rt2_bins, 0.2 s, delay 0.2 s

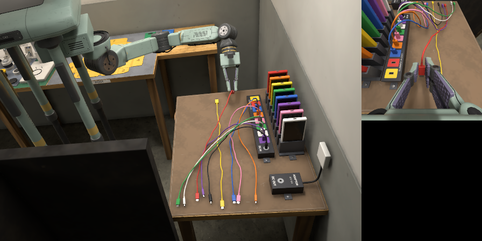R 746 -184 858, -18 -69 -70, -97 26 0, 15. Base. Camera 403 -1226 1665, 7 75 -66, 97 -22 -15

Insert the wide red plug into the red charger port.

0 147 119 130 100 134 128 255 128 128 128
